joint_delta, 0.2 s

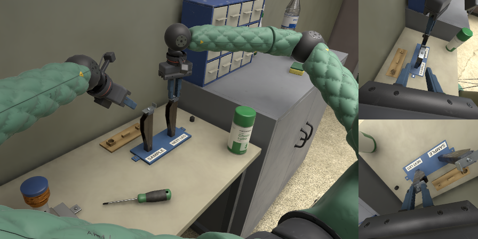R joints 110 26 -93 99 -72 93 -104, 736 25 199, 0 0 -100, 5 100 0, 17. L joints -27 121 36 120 -37 40 -38, 677 239 246, 27 -67 -69, -93 -38 0, 38. Torso joints 486. Camera -11 545 674, 68 -50 -54, -56 -83 7

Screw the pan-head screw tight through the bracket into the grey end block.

R484501521500489516241500 L501500500500500501500500
